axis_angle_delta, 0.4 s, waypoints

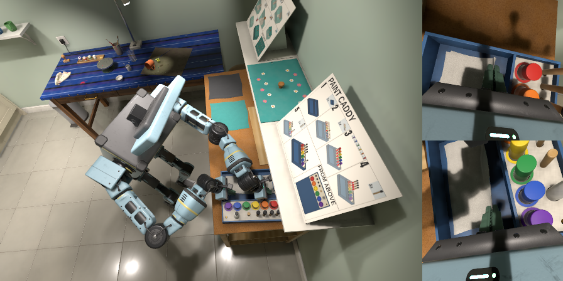R 584 -14 35, 51 26 -82, 45 -89 0, 2. L 755 69 34, 51 26 -82, 45 -89 -1, 2. Base. Camera 753 -319 1127, -33 43 -84, 89 45 -12

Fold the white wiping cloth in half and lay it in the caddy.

right position: 0.0 -0.2 -0.1; rotation: -0.93 0.00 -0.37 0.1; gripper: 1.6
left position: 0.1 -0.2 -0.1; rotation: -0.77 -0.64 -0.07 0.1; gripper: 1.6
base: 0.0 0.0 0.0
